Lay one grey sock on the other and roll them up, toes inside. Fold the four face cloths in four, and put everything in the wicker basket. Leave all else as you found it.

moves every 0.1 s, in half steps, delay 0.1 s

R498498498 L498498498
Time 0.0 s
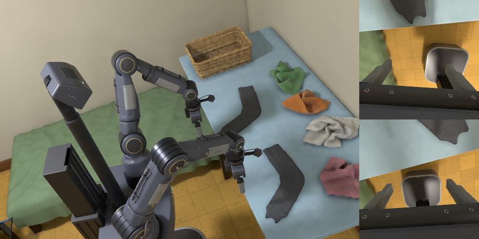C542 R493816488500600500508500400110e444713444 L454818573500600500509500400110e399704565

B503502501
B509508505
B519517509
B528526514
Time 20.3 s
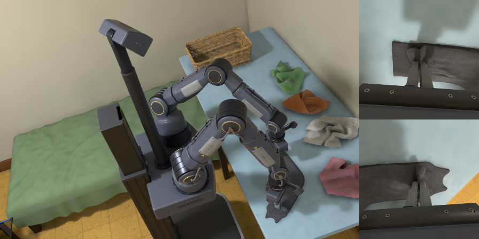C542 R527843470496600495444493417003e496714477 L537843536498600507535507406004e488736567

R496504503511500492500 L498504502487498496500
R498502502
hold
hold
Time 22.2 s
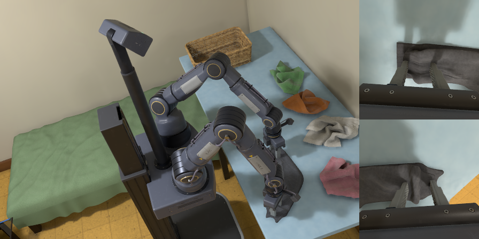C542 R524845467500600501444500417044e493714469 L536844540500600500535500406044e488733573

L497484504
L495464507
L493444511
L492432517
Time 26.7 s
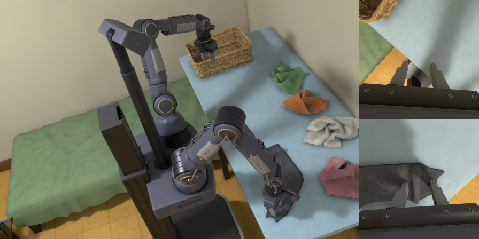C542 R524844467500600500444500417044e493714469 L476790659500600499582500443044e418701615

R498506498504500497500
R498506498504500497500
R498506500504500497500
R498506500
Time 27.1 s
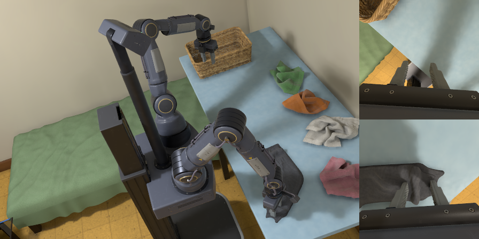C542 R524846467501600503444503417044e494714467 L476790659500600499582500443044e418701615

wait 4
R498502498
hold
R498504498
hold
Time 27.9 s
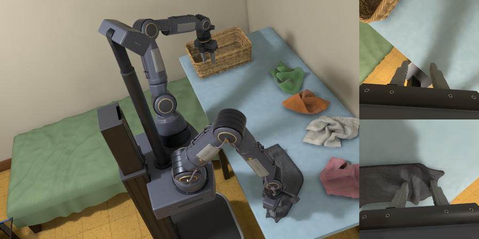C542 R524846467502600503444504417044e493714466 L476790660500600499582500443044e418701615

hold
R498504500500500500493
hold
R501504504
R503502506
R503502508500500500493
R503504508
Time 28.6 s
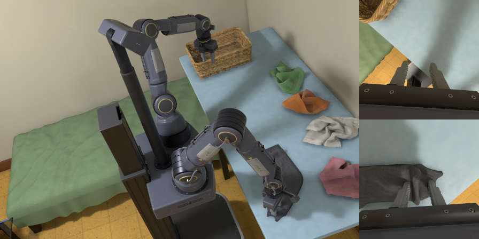C542 R524846468502600503444503417037e494714467 L476790659500600499582500443044e418701615

R503504508500500500493
R503502508
R503502506500500500493
R503504506
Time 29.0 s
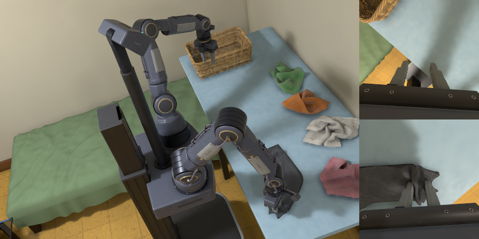C542 R525846469502600503444503417023e494715468 L476790659500600499582500443044e418701615

R503502506500500500494
R503504506
R500504502500500500496
hold
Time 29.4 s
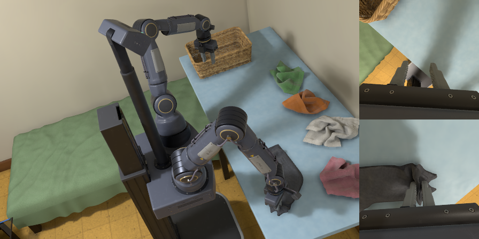C542 R526846470502600503444504417011e495715469 L476790659500600499582500443044e418701615

R496504501500500500497
hold
hold
R498504498500500502504
hold
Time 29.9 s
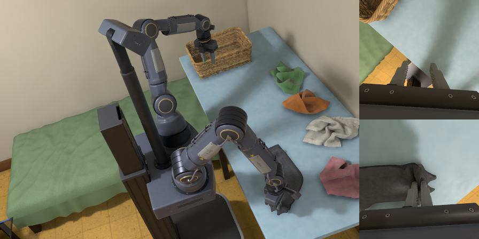C542 R526846471503600503444504417006e495715469 L476790659500600499582500443044e418701615

hold
hold
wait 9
R498496500496500503500
R498492500493498505500
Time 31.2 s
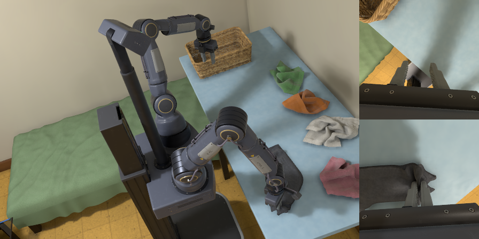C542 R526846471502600503444503417006e495715469 L476790659500600499582500443044e418701615

R500486502489498508500
R501478504485500510500
R503476506479500513500
R503478506478500515500
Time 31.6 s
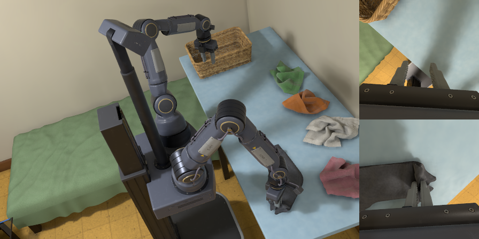C542 R527842471495600494445492417006e495713476 L476790659500600500582500443044e418701615

R505480507476500517500
R505480509476500517500
R506484511476500515500
R508486513478500515500
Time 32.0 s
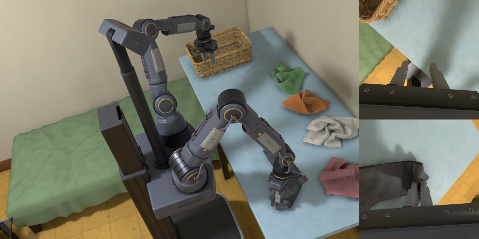C542 R528838473483596477447472420006e497714489 L476790659500600500582500443044e418701615

R508492513478500515500
R508496513478500515500
R508498515476500515500
R508498515476498515500
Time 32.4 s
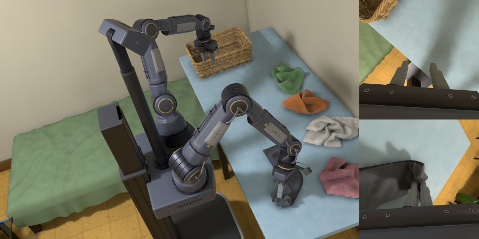C542 R530836476473588461451453427006e502719501 L476790660500600499582500443044e418701615

R510500515478498515500
R510502515478500515500
R508506515478500515500
R508510515478500515500
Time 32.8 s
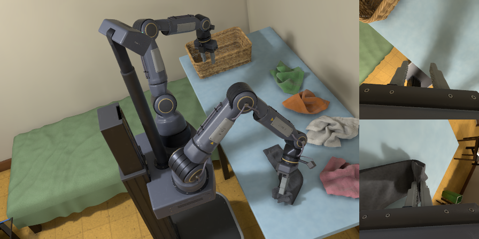C542 R533837480464576447458436436006e507727512 L476790660500600499582500443044e418701615

R508514513479500513500
R508516511483500510500
R505514507487500508500
R503512504491500505500
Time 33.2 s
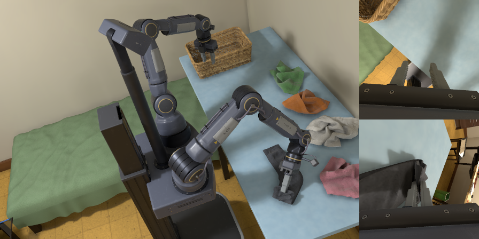C542 R535840483457565437465424446005e511739520 L476790660500600499582500443044e418701615

hold
R498502500498500502500
hold
hold
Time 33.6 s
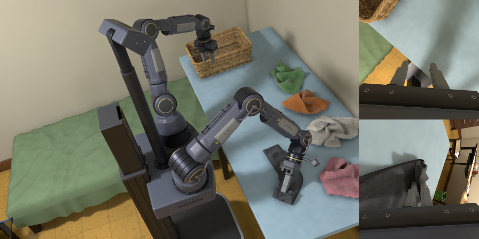C542 R535841484456561434466421449005e513743522 L476790660500600499582500443044e418701615

hold
hold
R499498496
R501498494
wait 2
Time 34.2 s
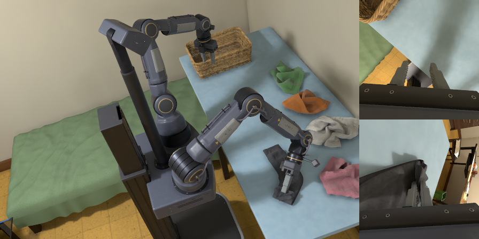C542 R535841483456561435466421449005e513743522 L476790660500600499582500443044e418701615

hold
R498500498500500500513
hold
hold
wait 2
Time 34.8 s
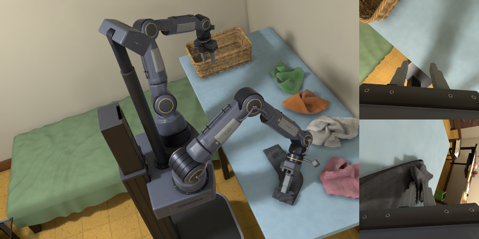C542 R535841483456561435466421449018e513743522 L476790660500600499582500443044e418701615

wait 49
R505494507
R510486515
R515480522
R515476524502500498500
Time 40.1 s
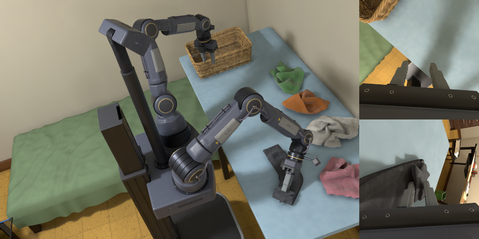C542 R536840485456561434467421449018e513743522 L476790660500600499582500443044e418701615

R508474515511500492500
R500472502522500485500
R495472493528500480500
R490474487530500480500
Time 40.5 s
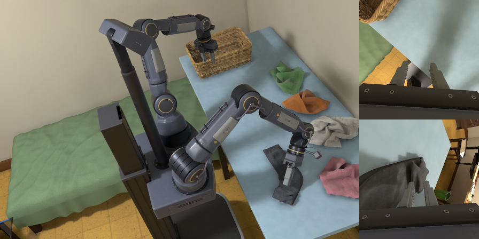C542 R538834488459569440462427443018e509736520 L476790660500600499582500443044e418701615

R488476483532500480500
R488482483532502480500
R488490483530502480500
R488496485529500478500
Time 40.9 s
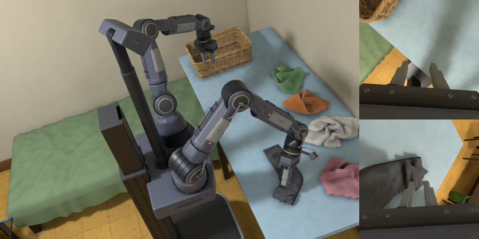C542 R536830486471586457452449429018e501720507 L476790660500600499582500443044e418701615

R490500485529500478500
R490500485532500480500 L498498498
R490502485532500482500
R490502485532500480500
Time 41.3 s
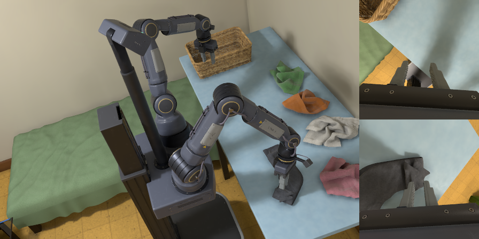C542 R534829483485596478446473420018e494712493 L476790660500600499582500443044e418701615

R490502485530500480500
R488502485530500480500
R488504485532500480500
R490504485530500480500
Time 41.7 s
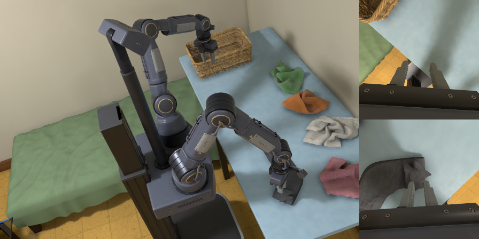C542 R532830480500600500444500417018e487708477 L476790659500600499582500443044e418701615

R490504485528500482500
R491502489524500485500
R493502491519500487500
R495502493511500491500
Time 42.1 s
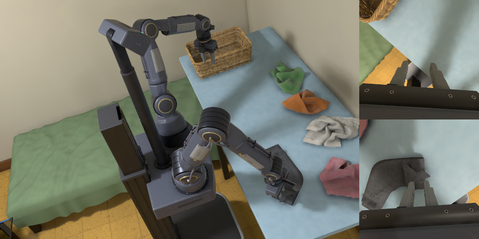C542 R531831477513597521446525420018e481708463 L476790659500600499582500443044e418701615

R497500496505500495500
hold
hold
hold
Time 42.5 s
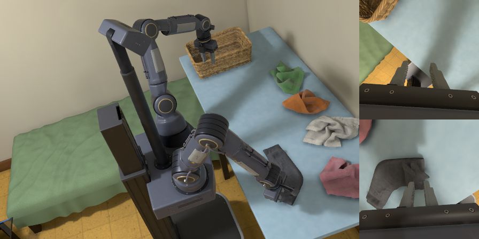C542 R530832476518595526447531421018e479709459 L476790659500600499582500443044e418701615

hold
hold
hold
R496500501
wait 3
R502506500504500497519
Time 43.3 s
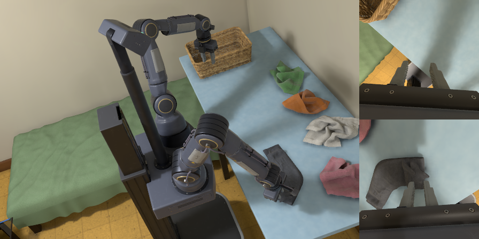C542 R530832476517595526447531421018e479709459 L476790659500600499582500443044e418701615

R504516501507500495500
R508526503509500493500
R509532507511500492500
R509536509511500492500
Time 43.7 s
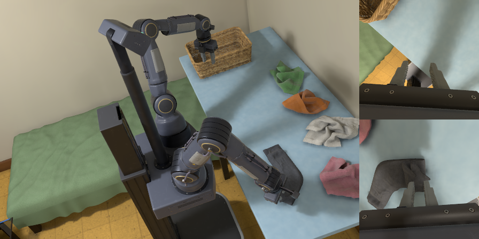C542 R531835477520593530448536423024e482711456 L476790659500600499582500443044e418701615

R507534509507500495500
R505526509504500497500
R503520508
R501510504
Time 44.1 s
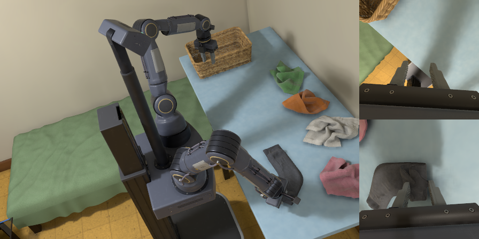C542 R533842479523591535449542425037e487718449 L476789659500600499582500443044e418701615

hold
hold
hold
hold
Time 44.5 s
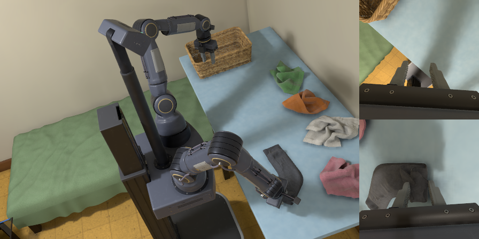C542 R533843479524591535449542425037e488719448 L476790659500600499582500443044e418701615

R498502500502500500493
hold
hold
hold
R498500500500500500493
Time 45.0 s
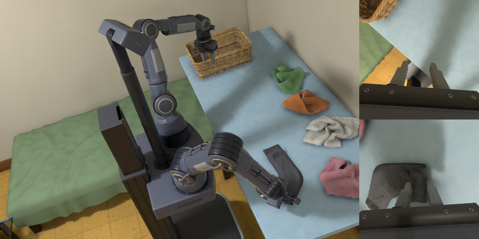C542 R533844479524591535449543425030e488719448 L476790659500600499582500443044e418701615

hold
R498498500500500500493
hold
R498498500500500498494
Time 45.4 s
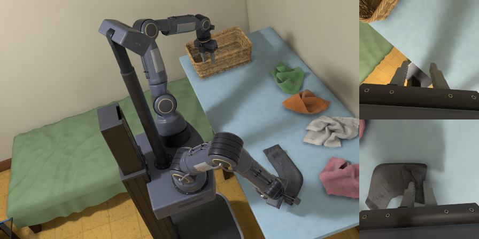C542 R533844479523591535449542425016e488720448 L476789659500600500582500443044e418701615

hold
R498500500500500500496
R500500500
R500500500500500500497
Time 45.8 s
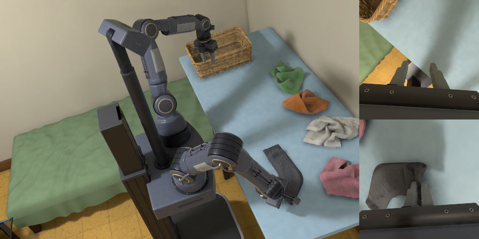C542 R533843479524590535449543425007e488719448 L476789659500600499582500443044e418701615

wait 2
R500502500
R501502504
R501502506
R501504506
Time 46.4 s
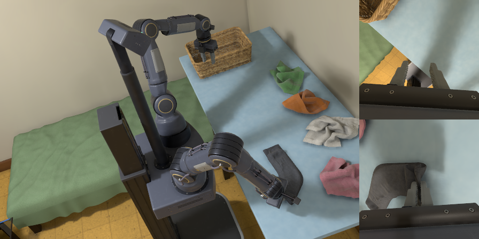C542 R534844480524590535449543425007e488720448 L476790659500600499582500443044e418701615

R501504506
R501504506
R501504506
R501504506
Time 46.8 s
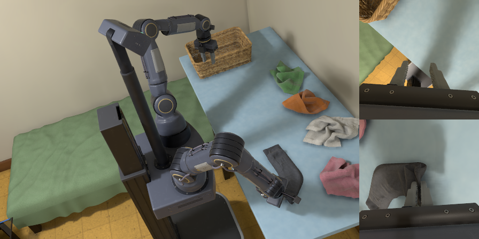C542 R534844481524590535449543425007e489720448 L476790659500600499582500443044e418701615

R501504504
hold
hold
R498500502496498503500
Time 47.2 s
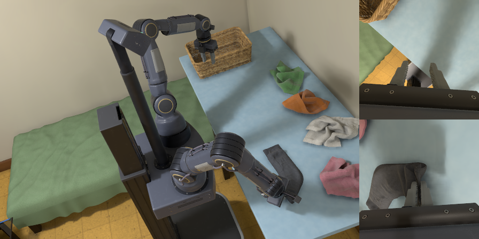C542 R535844481524590535449543425006e489720448 L476790659500600499582500443044e418701615

R499496504493498505500
R501492504489498509500
R501486504485498512500
R501482506479498513500
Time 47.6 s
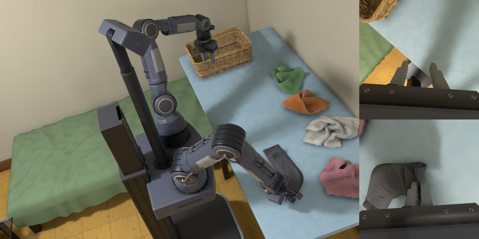C542 R535843482519593530449536422006e491718455 L476790659500600500582500443044e418701615

R501480506476498515500
R503482506476500515500
R505486505478500515500
R503486508476500515500
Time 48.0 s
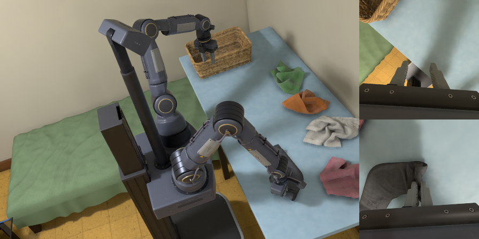C542 R535839483508599514446516417006e493713473 L476790659500600500582500443044e418701615

R503486508476500515504
R505486509476500515500
R505490507478500515500
R505492507478500513500
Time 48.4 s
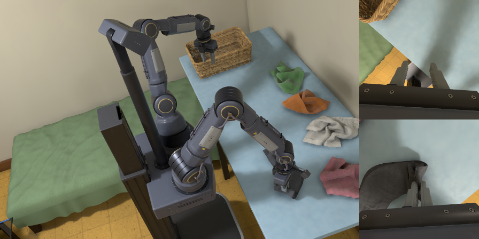C542 R537836485496600495446493416006e496713494 L476790659500600500582500443044e418701615

R503494508481498511500
R501496506487498508500
R501496504491500505500
R500498500494500503500
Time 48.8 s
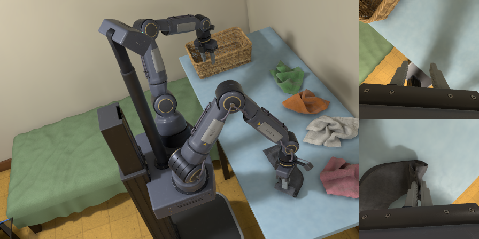C542 R538836486490598484447481417006e497715502 L476790660500600499582500443044e418701615

hold
hold
hold
R498498500496500503500
R500498502493500505500
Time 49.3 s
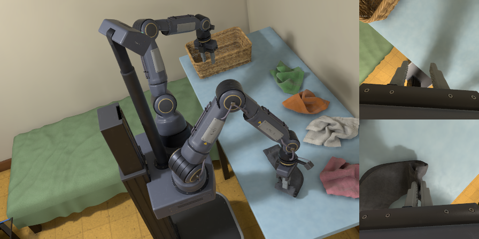C542 R538835487489598482447479418006e497716504 L476790659500600499582500443044e418701615

R503500506489500508500
R503500506483500510500
R505500507479498513500
R505500507478498515500
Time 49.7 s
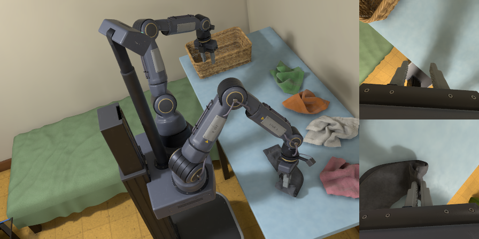C542 R538835488482594472449467420006e499719510 L476790660500600499582500443044e418701615

R505500507476498515500
R503500510476498513500
R503500510476496513500
R505502507478496515500
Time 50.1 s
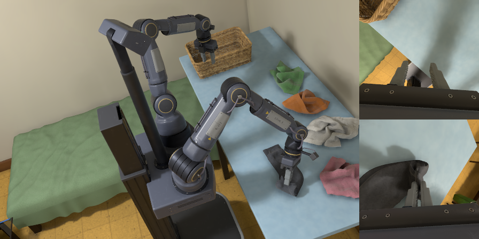C542 R540836490473586456455449427006e502727521 L476790660500600499582500443044e418701615

R505504507478496515500
R505506507476496513500
R505508509476496513500
R505510509478496513500
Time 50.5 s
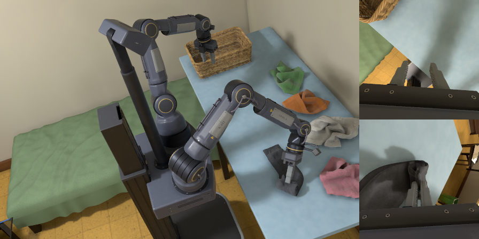C542 R541837492466573441464432436005e505737530 L476790660500600499582500443044e418701615

R505510507479496513500
R503510506481498511500
R503508504485498508500
R502506502491498505500
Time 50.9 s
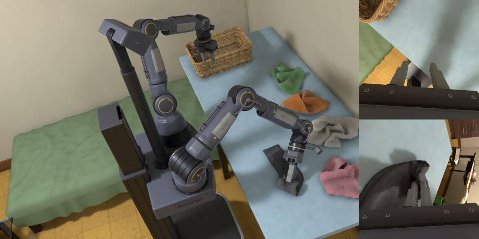C542 R542839494462560430471420447005e507749536 L476790660500600499582500443044e418701615

R500502500496498503504
hold
hold
hold
hold
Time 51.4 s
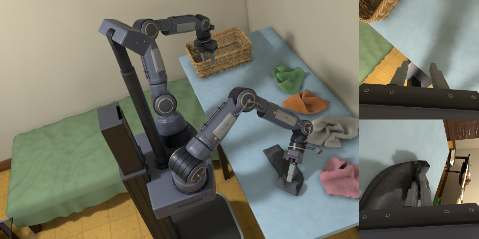C542 R543839495461558428474418449005e508752537 L476790660500600499582500443044e418701615

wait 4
R500500498
hold
R499500496
hold
hold
hold
R498498498500500500515
hold
hold
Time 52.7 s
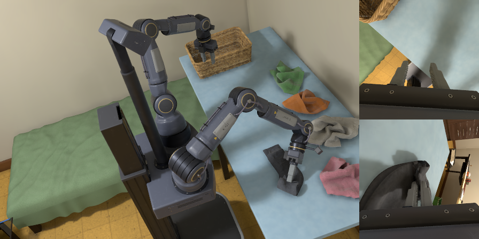C542 R543839494461558428474418449005e508752537 L476790660500600499582500443044e418701615

R500500498
hold
hold
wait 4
R503494508
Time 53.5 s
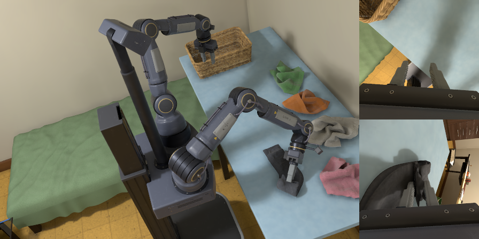C542 R543840494461558428474418449020e508752537 L476790660500600499582499443044e418701615

R508488517
R511480525
R514476526502500498500
R508474517513500492500
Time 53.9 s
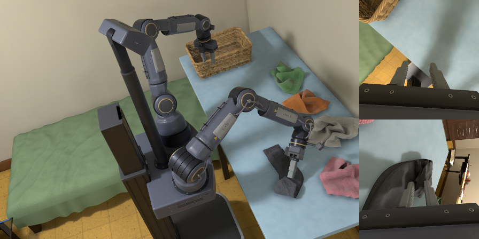C542 R545837499461558428473418449020e508752537 L476790660500600499582500443044e418701615

R502474502524498487500
R495472491532498484500
R492474487534498483500
R490476485534496483500
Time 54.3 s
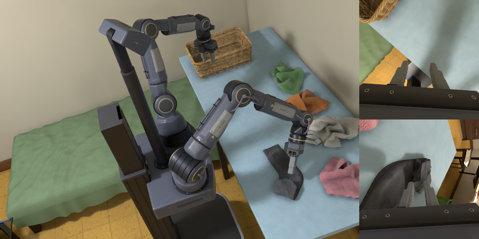C542 R545831499469573440467432435020e504740533 L476790660500600499582499443044e418701615

R490482483532496484500
R489488481534498481500
R492494483534498483500
R492498485534498483500
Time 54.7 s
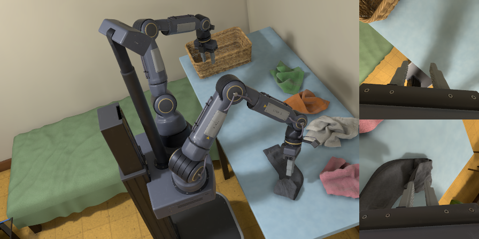C542 R543828496481589460461455420020e498724521 L476790660500600499582499443044e418701615

R492500485534498483500
R490502485534498483500
R490502485532498486500
R490502485534498485500
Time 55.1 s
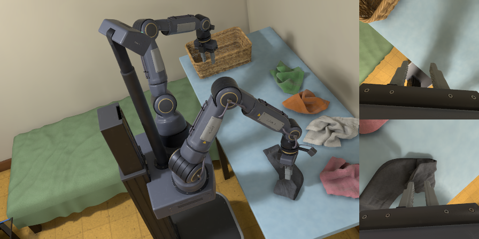C542 R542828493492598483459482411020e494714506 L476790660500600499582499443044e418701615

R490502485534498485500
R490504485534498485500
R490504485534498485500
R490504485532498486500
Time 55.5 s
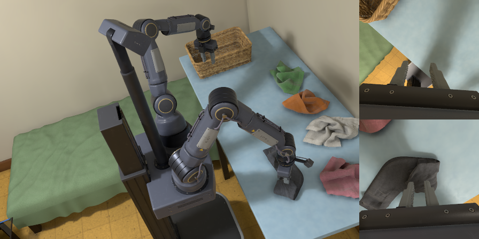C542 R540829490503600508460509409020e491709487 L476790659500600499582499443044e418701615

R490502487526498486500
R493502491519498491500
R495502493515498494500
hold
